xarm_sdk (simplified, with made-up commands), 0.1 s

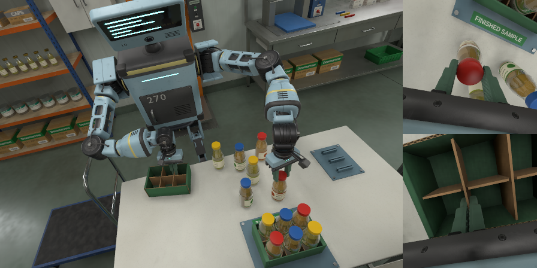R 382 -40 57, 18 -3 -98, -18 -98 0, 2. L 598 383 157, 10 2 -100, 21 -98 0, 39. Base. Camera 1046 101 878, -73 2 -68, 17 97 -15
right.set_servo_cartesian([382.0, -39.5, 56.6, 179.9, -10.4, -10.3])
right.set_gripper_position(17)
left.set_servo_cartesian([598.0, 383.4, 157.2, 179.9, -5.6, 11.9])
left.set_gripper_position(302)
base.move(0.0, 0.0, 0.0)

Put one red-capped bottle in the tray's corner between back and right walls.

right.set_gripper_position(125)
left.set_servo_cartesian([598.0, 383.4, 157.2, 179.9, -5.5, 11.9])
left.set_gripper_position(0)
base.move(0.1, 0.2, 0.0)
